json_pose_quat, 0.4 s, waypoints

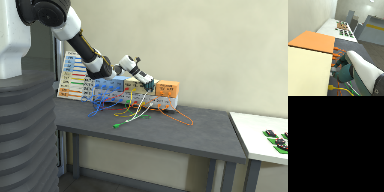R 530 -579 148, 30 -28 -91, -56 -83 7, 2, tips 12 36 123, 16 60 125, 7 45 62, -10 43 56, -22 42 51. Base. Camera -702 -421 395, 97 -10 -23, -9 -99 6
{"arm": {"position": [0.530, -0.579, 0.148], "rotation": [0.093, 0.937, -0.280, 0.188], "gripper": 0.002, "thumb": [0.012, 0.036, 0.123], "index": [0.016, 0.060, 0.125], "middle": [0.007, 0.045, 0.062], "ring": [-0.010, 0.043, 0.056], "little": [-0.022, 0.042, 0.051]}, "base": [0.000, 0.000, 0.000]}

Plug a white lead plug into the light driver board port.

{"arm": {"position": [0.542, -0.583, 0.148], "rotation": [0.099, 0.929, -0.300, 0.192], "gripper": 0.000, "thumb": [0.018, 0.064, 0.110], "index": [0.022, 0.029, 0.110], "middle": [0.006, 0.045, 0.062], "ring": [-0.010, 0.043, 0.055]}}
